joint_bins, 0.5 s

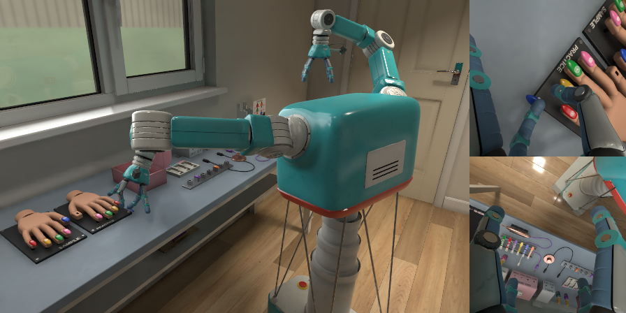R joints 126 68 -68 109 133 -106 -12, 328 -186 372, 0 0 -100, 0 100 0, 126, tips 0 -73 123, 72 0 123, 0 72 123, -72 0 123. L joints 59 96 -73 106 71 -91 -42, 360 606 38, -18 52 -84, -27 79 55, 15, tips 0 14 123, 96 0 109, 0 -14 123, -92 0 112. Torso joints 302. Base. Camera -557 834 560, 76 -53 -37, -57 -82 0

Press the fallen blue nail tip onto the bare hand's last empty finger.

128 128 128 128 128 128 128 255 128 128 128 128 128 128 128 128 128 128 128 128 128 128 127 127 126 127 128 41 128 128 128 128 128 128 128 128 128 128 128 128 128 128 128 128
